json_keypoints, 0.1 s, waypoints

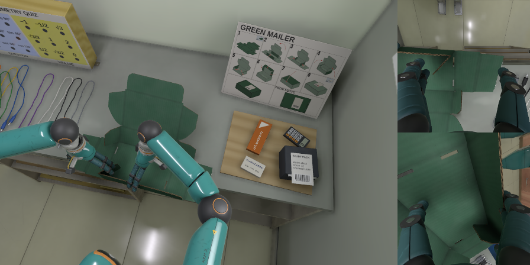R 470 0 881, -29 11 -95, -89 33 31, 126, tips 0 -77 144, 12 75 146, -12 75 146. L 442 181 935, -7 0 -100, 1 100 0, 126, tips 0 75 145, 12 -79 144, -12 -74 147. Base. Camera 229 -230 1855, 41 7 -91, 23 -97 3
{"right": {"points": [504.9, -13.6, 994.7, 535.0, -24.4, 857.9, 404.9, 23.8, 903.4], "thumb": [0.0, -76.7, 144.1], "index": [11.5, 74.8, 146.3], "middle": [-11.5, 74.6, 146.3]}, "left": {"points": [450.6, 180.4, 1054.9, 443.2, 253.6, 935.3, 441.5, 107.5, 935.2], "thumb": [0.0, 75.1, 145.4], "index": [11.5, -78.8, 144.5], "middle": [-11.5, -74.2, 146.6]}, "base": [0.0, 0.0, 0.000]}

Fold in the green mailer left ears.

{"right": {"points": [508.8, -15.3, 984.7, 530.8, -24.1, 848.4, 409.8, 21.5, 895.4], "thumb": [0.0, -75.7, 146.1], "index": [11.5, 71.5, 147.3], "middle": [-11.5, 67.9, 148.5]}, "left": {"points": [452.7, 181.3, 1057.9, 445.0, 254.5, 938.2, 442.5, 108.5, 938.2], "thumb": [0.0, 74.1, 145.9], "index": [11.5, -75.8, 145.5], "middle": [-11.5, -75.0, 146.2]}, "base": [0.2, 0.0, 0.000]}
